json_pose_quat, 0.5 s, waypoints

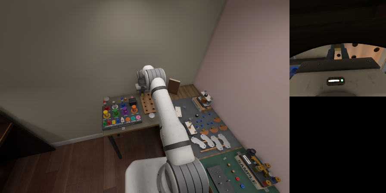R 759 82 755, 0 0 -100, 12 -99 0, 19. Base. Camera 3 141 1528, 68 -8 -73, -11 -99 0
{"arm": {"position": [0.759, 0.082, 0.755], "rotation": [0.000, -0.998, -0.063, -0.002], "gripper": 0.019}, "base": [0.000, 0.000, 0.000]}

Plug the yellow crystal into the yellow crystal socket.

{"arm": {"position": [0.752, 0.088, 0.807], "rotation": [0.001, -0.992, -0.129, 0.002], "gripper": 0.000}}
